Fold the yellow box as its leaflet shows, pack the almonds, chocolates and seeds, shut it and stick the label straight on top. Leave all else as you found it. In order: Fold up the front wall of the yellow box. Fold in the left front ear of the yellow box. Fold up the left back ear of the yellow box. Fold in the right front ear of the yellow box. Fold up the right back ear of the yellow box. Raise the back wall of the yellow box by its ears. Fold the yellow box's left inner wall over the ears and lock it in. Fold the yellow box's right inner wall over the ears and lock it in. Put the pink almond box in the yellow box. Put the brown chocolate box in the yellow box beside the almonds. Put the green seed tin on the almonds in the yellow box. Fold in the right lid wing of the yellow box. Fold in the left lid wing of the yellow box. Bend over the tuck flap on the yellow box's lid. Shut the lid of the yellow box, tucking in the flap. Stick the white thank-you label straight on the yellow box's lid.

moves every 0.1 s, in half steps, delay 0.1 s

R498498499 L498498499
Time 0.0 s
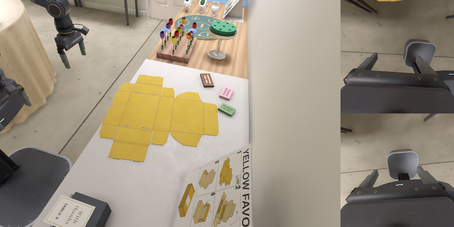C547 R366640368500600500471500404110e325532323 L396632448500600500470500404110e331530447

R498504499 L498502499
R498514499e500516500 L498514499e500516500
R496530499e498532499 L496528499e498532499
R496542499e498542499 L496540499e498542499
R496550499e503544503 L496550499e504544501
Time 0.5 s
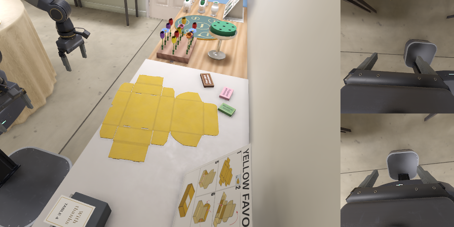C547 R366646368500600500470500404110e325538323 L396638448500600500470500404110e332535447

R499552497e506546502 L498552499e506544502
R498542499e502542501 L498542499e502542501
R498540499e500542500 L499540497e500542500
R496540499e498542499 L496538499e498542499
R498540499e500542500 L498540499e500542500
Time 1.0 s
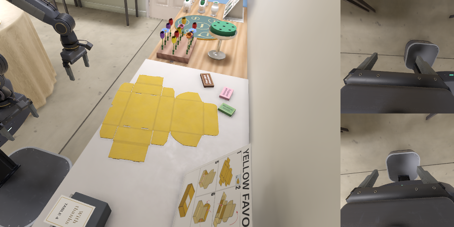C547 R366658368500600500471500404110e326547324 L396650448500600500470500404110e332545447

R498540499e500542500 L498540499e500542500
R498540499e500542500 L498538499e500542500
R498540499e498542499 L498538499e498542499
R498530499e495540496 L499530497e494540500
R498518499e494530493 L499518497e492532499
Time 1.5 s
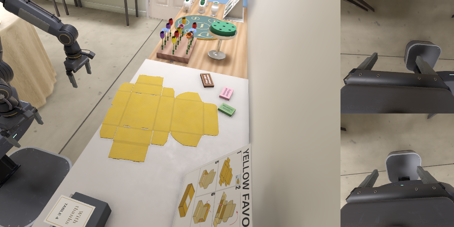C547 R366669368500600500471500404110e325559324 L396661448500600500470500404110e332556447

Re495514496
hold
hold
hold
hold
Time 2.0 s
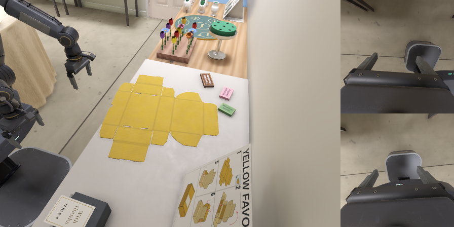C547 R366670368500600500471500404110e324562323 L397662448500600500470500404110e331560447

R511498487502488494460 L488500474501512498460
R525496477507474488460 L481500446501528498460
R538494465511462483460 L475500418501540498460
R546492462511454481500 L469500405501548496500
R547492458510452478500 L466500400501550496460
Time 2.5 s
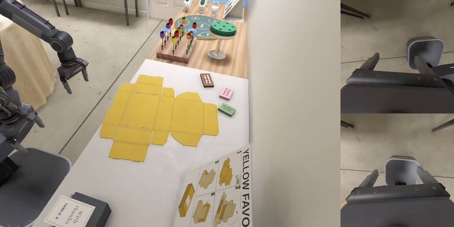C547 R372669362508599506491507401103e324562317 L393663435501600500451501413093e329560446

R547492458510450478460 L467500398501552496469
R549492458510450478473 L466500396501552498500
R549492460512450479500 L466502396501552498500
R546490462513452477500 L467502398501550498500
R547490460513450477500 L467500398501550498500
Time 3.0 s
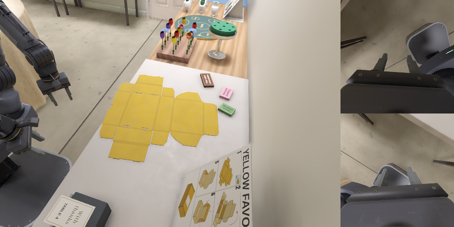C547 R387667351522594525542514410055e323566298 L384663406505600501414504449055e331560445

R547490460511450476500 L468500397501552498500
R547490460510450478500 L468502397501552498500
R546490462510450478500 L468502397499552496500
R544490461512448479500 L468500397499552496500
R542490462512450479500 L467500398501552498500
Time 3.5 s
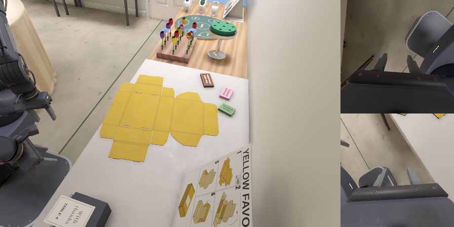C547 R398665341524587543576511436055e325574282 L376664381507600500401507490055e341560440

R542490460512452479500 L468502401501550498500
R536492466509458480500 L473502416501542498500
R527494474508466484500 L477500434501534498500
R516496487503482491500 L486500463498520499500
R503498497501494496500
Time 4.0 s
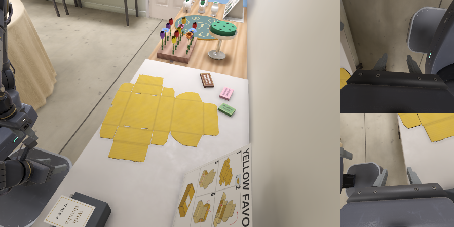C547 R408663332518579559595501470055e330590267 L369664359508600498405509529055e354562426

R499498504
hold
hold
hold
R497498503 L499498502
hold
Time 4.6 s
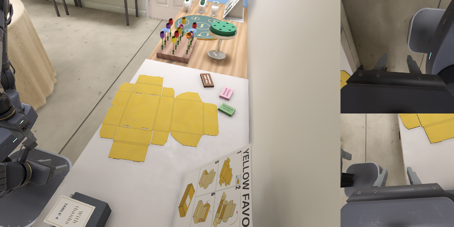C547 R408663332518578559596500470055e330591266 L369664358508600497405509529055e354563425

R499498504 L497498501
L497498501
hold
hold
B502502501
B507507503
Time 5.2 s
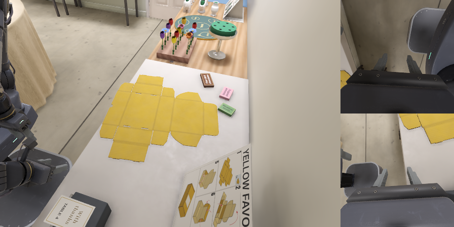C547 R408663333518578559596500470055e330591267 L369664358508600497405509529055e354563425

B513515506
B521524509
L501500504500500500500 B527532512
B533539515
B537543516
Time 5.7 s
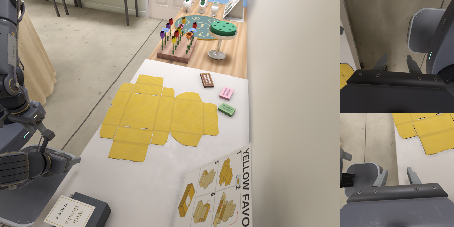C547 R420663342517578560596500473055e344591274 L380664367509600498404509527055e364563434

L497498501 B542548518
B544550519
B544552520
B544551520
B542549520
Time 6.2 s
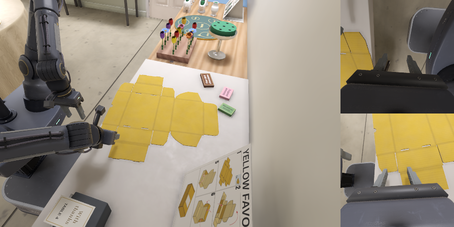C547 R450663370513578561598500479055e379591297 L409664392508600498402509520055e388563457

B540547518
B537543516
B534538515
B528531513
B521524509
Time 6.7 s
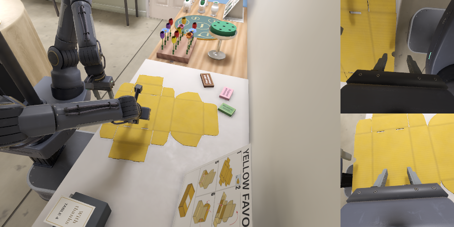C547 R476663398509579561599500486055e410591320 L434664417509600498401509514055e408563480

B513516506
B506507503
hold
R497498497500500500500
hold
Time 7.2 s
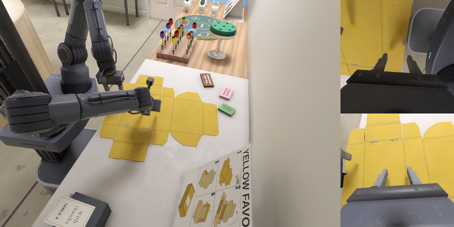C547 R484663407507579561599500488055e419591327 L441664425509600499401509512055e414562488

hold
hold
hold
R496512501 L497510501
R493524502 L497522501
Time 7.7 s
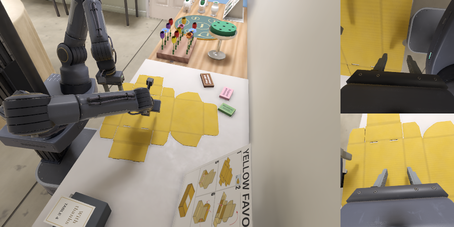C547 R484663406507579561599500488055e419591327 L441664425509600499401509512055e415563488

R492534504 L498534499
R492534504 L500538500
R496530505 L508530501
R499520504 L513516498
R497512503 L511506500
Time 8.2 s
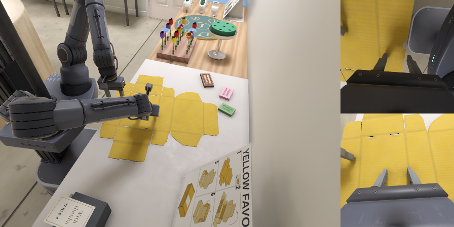C547 R483671407507579561599500488054e421594327 L442672425509600499401509512055e419564484

R497514503 L506500500
L504496501
L504492501
L504484501
L506474500
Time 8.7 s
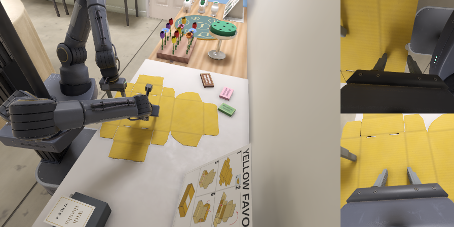C547 R483671407508578562599500488054e422594327 L443672424508600499401508512056e421565484

L511464500
R497514503497498501500 L515458499
R495514502 L520456497
L527458495
L536460494
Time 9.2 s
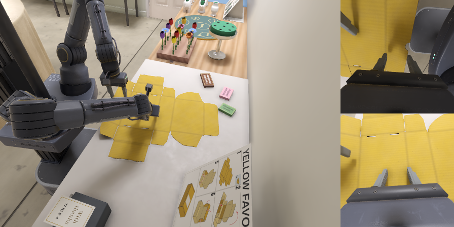C547 R483671407508578562599500487054e422594327 L446664425508600499401508512056e417564487

L543464494
L551476493
L560490492
L564506494499498496500
L560514494
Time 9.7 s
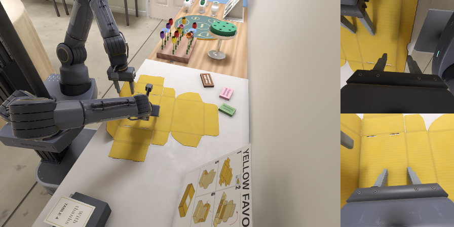C547 R483671407508578562599500487054e422594327 L456657423507600499401507512056e420565487

L557518495
L553520496
L542524496
L530524498
L515516499
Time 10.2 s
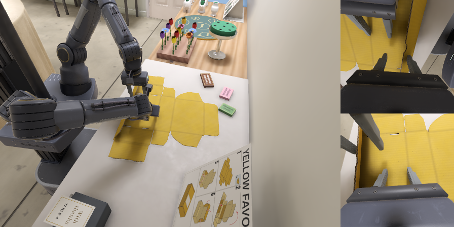C547 R483671407508578562599500487054e422594327 L470661421508600499401508512055e429570483

hold
hold
hold
hold
hold
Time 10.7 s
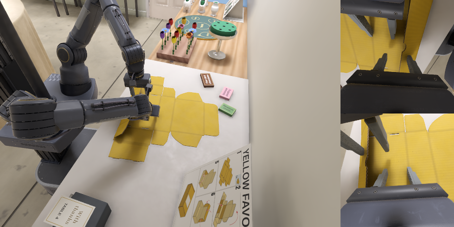C547 R483671407508578562599500487054e422594327 L472663421508600499401508512056e430571482

hold
L490492505
L478482507499502497500
L462478510
L448480513
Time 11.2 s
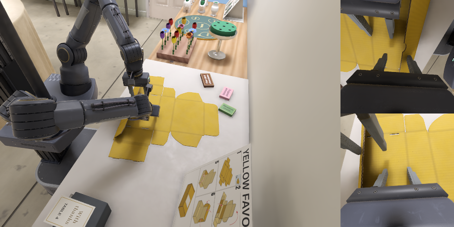C547 R483671407508578562599500487054e422594327 L470661421508600499401509512055e428569483

L441492521
L443504532502500501500
L465508562501500504500
L490506590502500507500
L505504608501500509500
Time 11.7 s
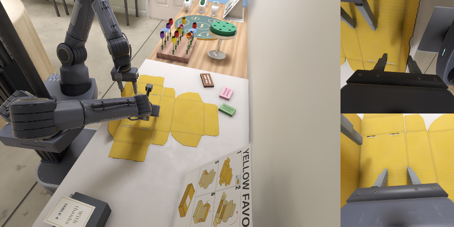C547 R483671407508578562599500487054e422594327 L457660429508600499401508513055e418565490

L509504610501500509500
L515504597501500509500
L524506581502500507500
L542504543
L559500509
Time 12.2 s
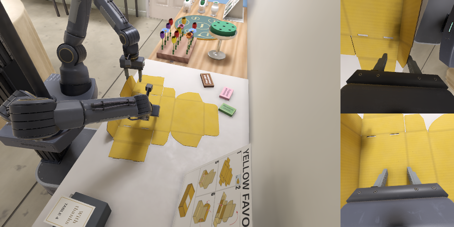C547 R483671407508578562599500487054e422594327 L461662455500600499401500513055e410564501

L563498480
L559496468
L549494454
L535492445
L518492434496500501500
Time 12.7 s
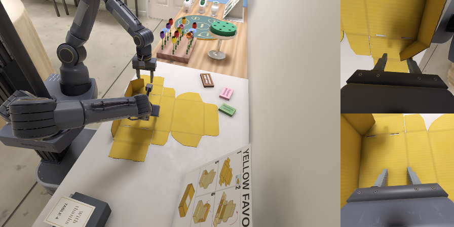C547 R483671407508578562599500487054e421594327 L477661449500600500401500513055e424569495

L500494432491500501500
L479496435489500500500
L462496441487500500500
L449500454487500502500
L442506466489500502500
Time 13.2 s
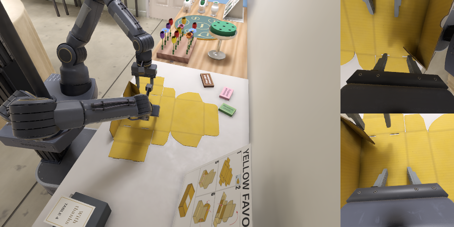C547 R483671407508578562599500487054e421594327 L473660433499600492401500513055e426569491

L444508479491500501500
L455508490494500500500
L474504497
hold
L498500499
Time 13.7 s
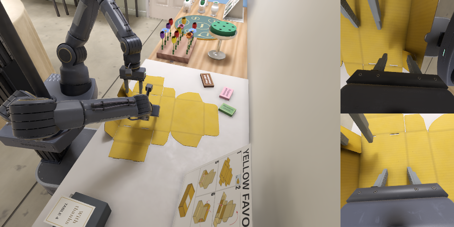C547 R483671407508578562599500487054e421594327 L463662429499599486401501513055e422567493

hold
hold
hold
L517496506507500498500
L536492513515500499500
